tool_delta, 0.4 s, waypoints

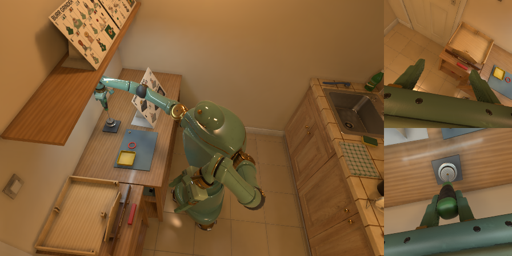R -526 1163 1146, 0 100 0, -8 0 -100, 29. L 0 778 324, -64 75 -17, -25 0 97, 85. Camera 2195, 6 77 64, 100 -7 0

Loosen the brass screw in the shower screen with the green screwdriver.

R501500511500500486471 L500500500
